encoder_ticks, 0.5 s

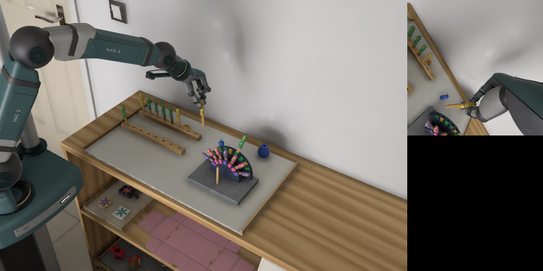R joints -68 21 94 23 -32, 299 573 262, 35 1 -94, -5 100 -1, 0, tips 15 34 125, 16 57 126, 7 43 73. Torso joints 596. Base. Camera 1002 -407 1075, -46 64 -62, 82 58 0
1276,2291,3117,2315,1687,0,15,34,125,16,57,126,7,43,73,596,0,0,2048

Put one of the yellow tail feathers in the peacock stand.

1275,2290,3119,2315,1687,0,15,37,125,16,54,126,6,44,73,596,101,0,2047
